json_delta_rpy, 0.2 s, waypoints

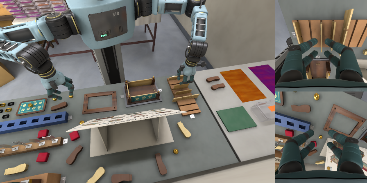R 314 -339 181, 0 0 -100, 0 100 0, 33, tips 19 -25 131, 19 25 131, -19 25 131, -19 -25 131. L 481 272 99, 0 -1 -100, 95 -32 0, 16, tips 18 16 131, 19 -16 131, -19 -17 131, -19 16 131. Base. Camera 786 -194 691, -50 27 -82, 47 88 -1

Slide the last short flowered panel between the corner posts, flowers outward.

{"right": {"position": {"x": -0.2, "y": -0.2, "z": 0.0}, "thumb": {"thumb_x": 0.0, "thumb_y": -0.3, "thumb_z": 0.3}, "index": {"index_x": 0.0, "index_y": 0.5, "index_z": -0.4}, "middle": {"middle_x": 0.0, "middle_y": -0.7, "middle_z": -0.6}, "ring": {"ring_x": 0.0, "ring_y": 0.3, "ring_z": 0.0}}, "left": {"position": {"x": 1.4, "y": 3.3, "z": -15.5}, "rotation": {"roll": 0.3, "pitch": -0.4, "yaw": 0.6}, "thumb": {"thumb_x": 0.0, "thumb_y": -0.1, "thumb_z": 0.0}, "index": {"index_x": 0.0, "index_y": -0.9, "index_z": 0.0}, "middle": {"middle_x": 0.0, "middle_y": 0.1, "middle_z": 0.1}}, "base": {"forward": 0.0, "left": 0.1, "turn_left": 0.0}}
